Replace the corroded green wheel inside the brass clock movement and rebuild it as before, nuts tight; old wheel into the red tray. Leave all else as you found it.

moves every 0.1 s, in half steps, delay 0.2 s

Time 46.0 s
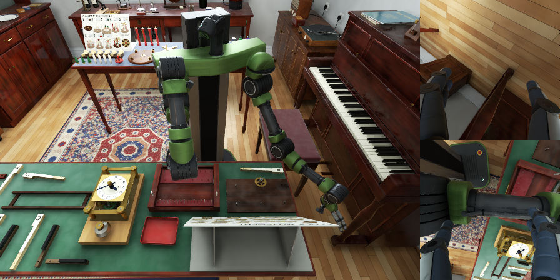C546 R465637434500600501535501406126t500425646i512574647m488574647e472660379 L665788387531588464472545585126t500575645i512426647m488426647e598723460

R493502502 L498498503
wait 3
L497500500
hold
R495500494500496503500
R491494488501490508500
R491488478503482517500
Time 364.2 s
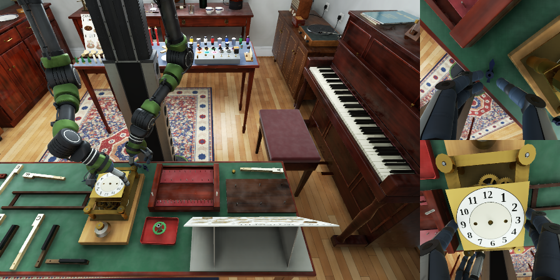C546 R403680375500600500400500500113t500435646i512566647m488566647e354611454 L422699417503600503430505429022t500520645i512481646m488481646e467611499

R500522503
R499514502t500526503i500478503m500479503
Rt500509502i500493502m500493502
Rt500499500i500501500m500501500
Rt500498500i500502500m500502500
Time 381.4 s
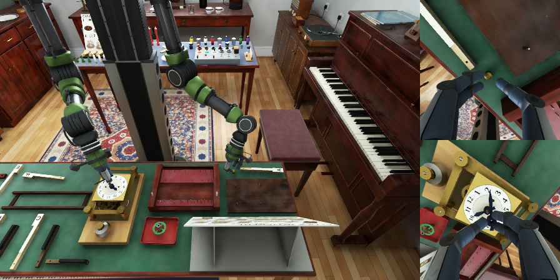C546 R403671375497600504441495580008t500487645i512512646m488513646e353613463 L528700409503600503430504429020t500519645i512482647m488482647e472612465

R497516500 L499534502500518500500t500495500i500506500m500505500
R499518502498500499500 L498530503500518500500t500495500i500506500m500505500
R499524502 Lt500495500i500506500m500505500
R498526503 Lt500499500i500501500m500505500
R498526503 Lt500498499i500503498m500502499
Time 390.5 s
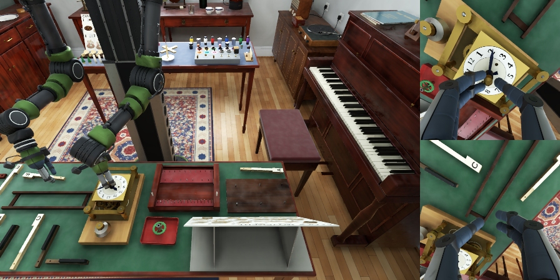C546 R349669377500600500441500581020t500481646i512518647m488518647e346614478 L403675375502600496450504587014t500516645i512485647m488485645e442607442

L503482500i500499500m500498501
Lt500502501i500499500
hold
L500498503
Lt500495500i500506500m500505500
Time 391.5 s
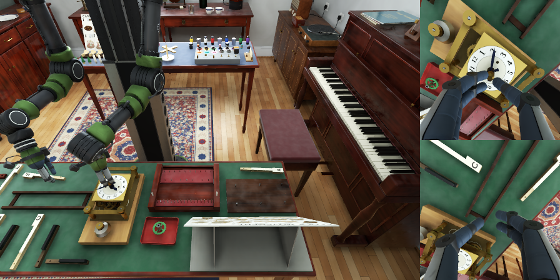C546 R349669377500600500441500581020t500481646i512518647m488518647e346614478 L403671375502600496450504587007t500512646i512489647m488488647e443607442

L502506501t500495500m500506500
L502516501t500495498i500504498m500504498
L500526503t500490495i500509496m500508496
L500532503t500488494i500510496m500509496
L502536501t500493498i500506498m500505499
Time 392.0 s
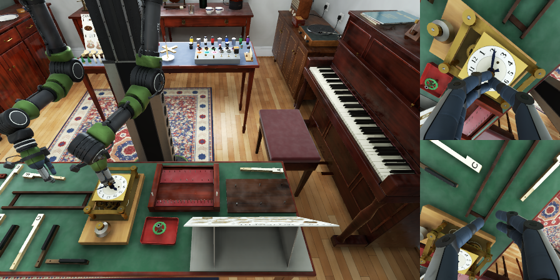C546 R349669377500600500441500581020t500481646i512518647m488518647e346614478 L403672375502600496450504587000t500505645i512495646m488495646e443607442

Lt500495499i500505499m500502500
Li500505499
hold
hold
L506518499t500497499i500504499m500501499
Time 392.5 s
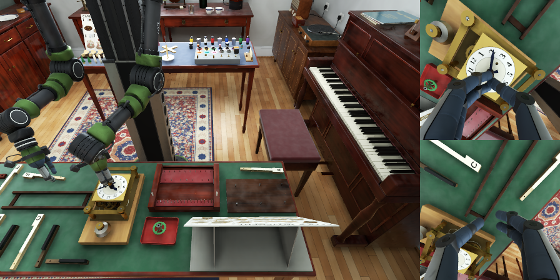C546 R349669378500600500441500581020t500481646i512518647m488518647e346614477 L403672375501600495450504587000t500504644i512496646m488496646e442606441

L506504499t500501501i500500499m500499500
L506502499t500511501i500490500m500490500
L504502501t500513501i500488500m500488500
Lt500514501i500489501m500489501
Lt500509501
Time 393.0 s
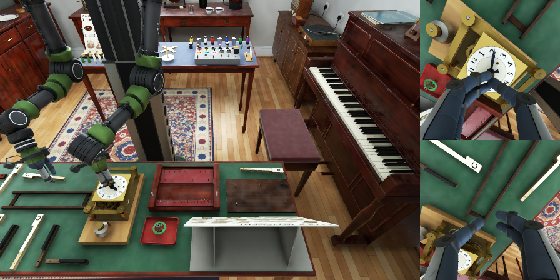C546 R349670377500600500441500581020t500481646i512518647m488518647e346614477 L403672375501600496450504587000t500509645i512492646m488492646e443607441

Lt500503500
Lt500499500m500499500
L499512504
L499522504t500496500i500504500m500505500
L499524504t500495500i500505500
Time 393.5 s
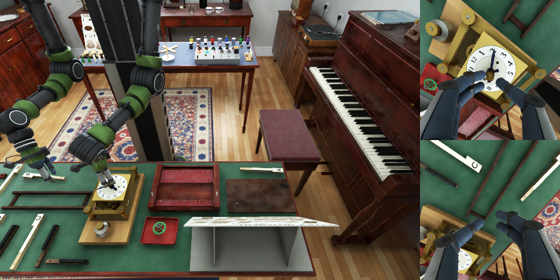C546 R349669377500600500441500581020t500481646i512518647m488518647e346614478 L403672375502600496450504587018t500519645i512484647m488484647e443607442

L500518503i500505500m500505500
Lt500495500i500502500m500506500
Lt500498500i500500499m500506500
Lt500501500m500506500
Lt500498499i500502499m500501499
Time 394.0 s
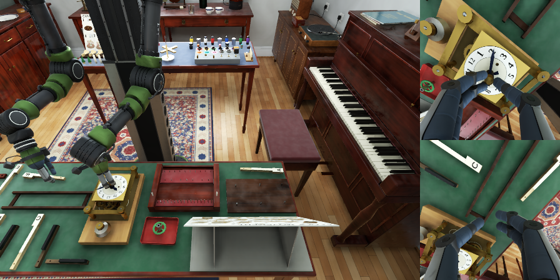C546 R349669377500600500441500581020t500481646i512518647m488518647e346614478 L403675375502600496450504587008t500513646i512487647m488490647e443607442

L502500501t500493497i500507498m500504497
L499496502t500488495i500510497m500507496
L500494503t500488495i500510497m500509496
Lt500488495i500510496m500507497
Lt500487494i500512495m500507497
L500496500i500513495m500505498
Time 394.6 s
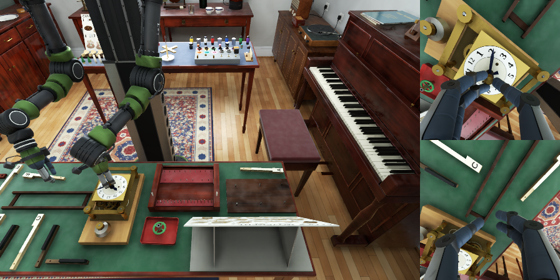C546 R349670377500600500441500581020t500481646i512518647m488518647e346614478 L403675375502600496450504587004t500512645i512487647m488494646e443607442

Lm500504499
Lm500503499
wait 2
L500500500t500494497i500507497m500501499
Lt500499500i500501500m500501500
Lt500501500i500498500m500498500
L500498500t500502500i500497500m500497500
L500486500t500503499i500496499m500495500
L500474500t500504499i500496499m500495500
L500468503t500503500i500498500m500495501
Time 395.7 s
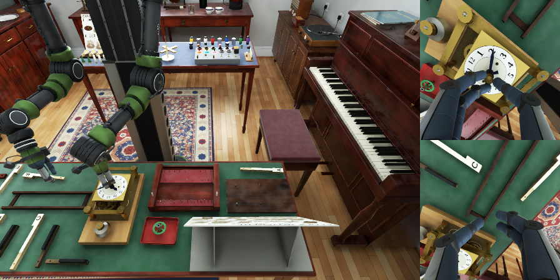C546 R349669377500600500441500581020t500481646i512518647m488518647e346614478 L403675375502600496450504587006t500514645i512485647m488495645e443607442

L504470505m500492501
L518478506499494502500i500501500
L538486506496486502500i500501500m500494501
L568494505498474503500
L591498505500464503500
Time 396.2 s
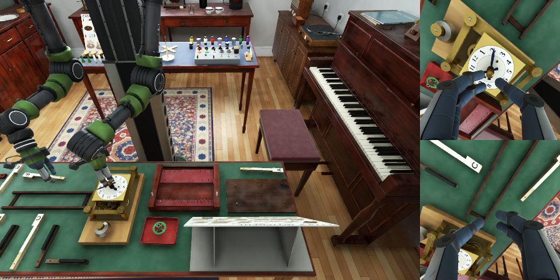C546 R349670377500600500441500581020t500481646i512518647m488518647e346614478 L404669375501600496449504586016t500517645i512483647m488486646e443607443

L608500505503456502500
L614502504504454501500
L617502507504452501500
L617502507504452501500
L617502507502452501500
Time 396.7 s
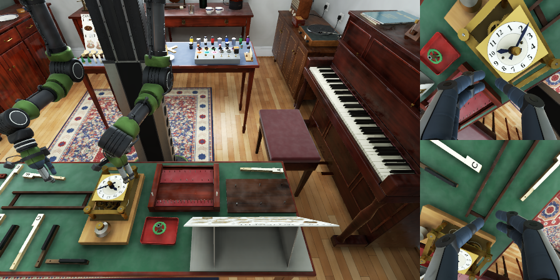C546 R349669377500600500441500581020t500481646i512518647m488518647e346614478 L423668376501600497428503570016t500517645i512483647m488484646e450610450

L617502507502452501500
L615502505502452501500
L614502507503454500500
L601506505503460500500m500499500
L581510505503468500500
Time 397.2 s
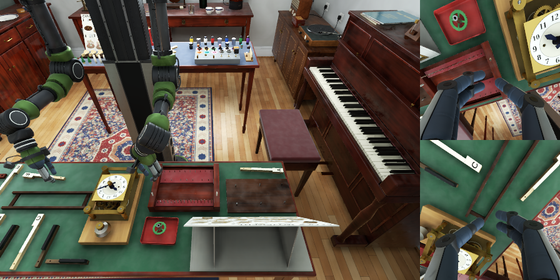C546 R349669377500600500441500581020t500481646i512518647m488518647e346614478 L446668377500600499409500542016t500517645i512483647m488484646e457612456

L552510504500478500500
hold
hold
hold
hold
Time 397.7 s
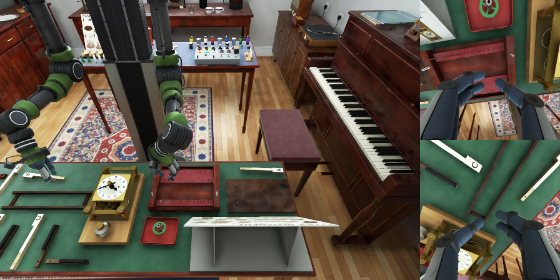C546 R349669377500600500441500581020t500481646i512518647m488518647e346614478 L459669378499600500403500525017t500517645i512483647m488483646e460612458

hold
hold
hold
L497502500
hold
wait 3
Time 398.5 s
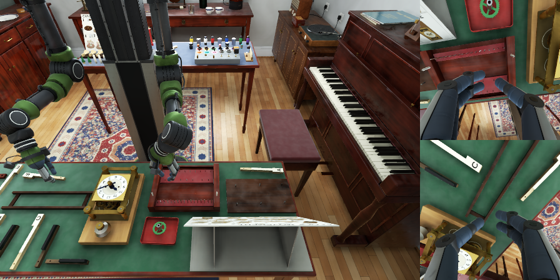C546 R349669377500600500441500581020t500481646i512518647m488518647e346614478 L459670378500600499403500525017t500517645i512483647m488483646e460612458

hold
hold
hold
hold
hold
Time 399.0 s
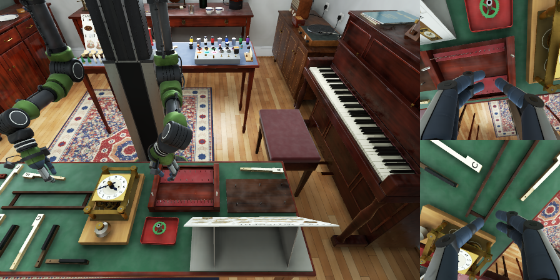C546 R349669377500600500441500581020t500481646i512518647m488518647e346614478 L459670378500600499403500525017t500517645i512483647m488483646e460612458

hold
hold
hold
hold
hold
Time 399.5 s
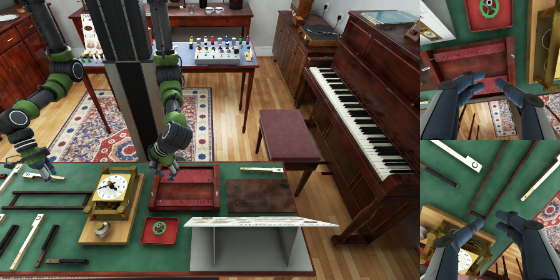C546 R349669377500600500441500581020t500481646i512518647m488518647e346614478 L459670378500600499403500525017t500517645i512483647m488483646e460612458

done
